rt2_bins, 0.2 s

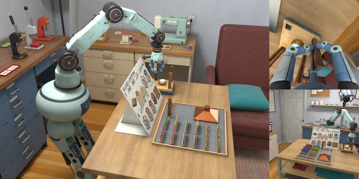R 457 343 966, 0 0 -100, -2 100 0, 11, tips 0 -11 143, 15 6 145, -14 5 145. Base. Camera 742 -1400 1780, -21 85 -48, 97 24 0

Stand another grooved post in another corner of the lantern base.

0 128 127 124 128 128 128 255 128 128 128 128 128 128 128 128 128 128 128 128
